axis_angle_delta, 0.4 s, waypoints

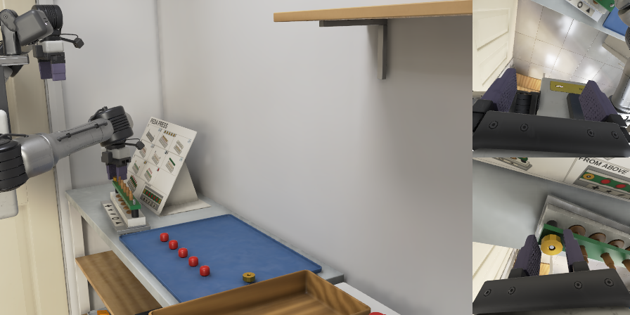R 521 203 102, 0 0 -100, 27 -96 0, 36. L 309 140 468, 0 0 -100, 0 -100 0, 94. Base. Camera -292 -1592 596, 58 78 -22, 80 -60 -3

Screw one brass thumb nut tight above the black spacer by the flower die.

right position: 0.0 0.0 0.0; rotation: 0.00 0.00 1.00 51.2
left position: 0.0 0.0 0.0
